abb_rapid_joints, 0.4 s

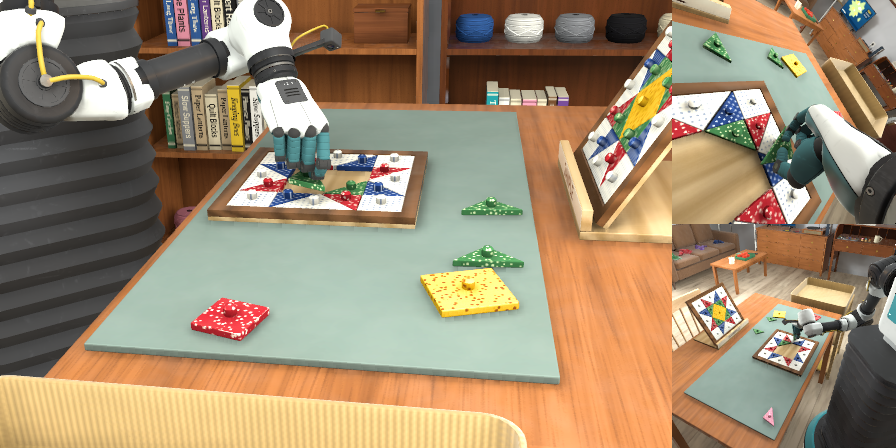R joints -17 23 118 -15 -104 96, 265 -424 55, 0 0 -100, -5 -100 0, 3, tips 18 33 106, 19 57 108, 7 44 64, -10 42 57, -22 42 52. Torso joints 361. Base. Camera -206 -1314 414, 46 80 -39, 86 -51 -3
MoveAbsJ [-16.7,23.4,117.7,-14.6,-104.1,96.3], vmax, fine, tool0;
g_MoveTo 3.1;
Set_thumb [17.9,32.8,106.1];
Set_index [18.7,57.4,108.2];
Set_middle [6.6,44.3,64.1];
Set_ring [-9.8,41.6,57.3];
Set_little [-21.9,41.5,51.9];
Set_torso [360.7];
Set_base [0.0,0.0,0.0];

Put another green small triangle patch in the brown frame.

MoveAbsJ [-18.4,10.6,120.6,-26.8,-92.7,77.0], vmax, fine, tool0;
g_MoveTo 0.0;
Set_thumb [17.6,34.3,104.4];
Set_index [19.5,52.6,105.7];
Set_middle [6.6,44.4,64.1];
Set_ring [-9.9,41.0,57.9];
Set_little [-21.6,41.6,51.8];
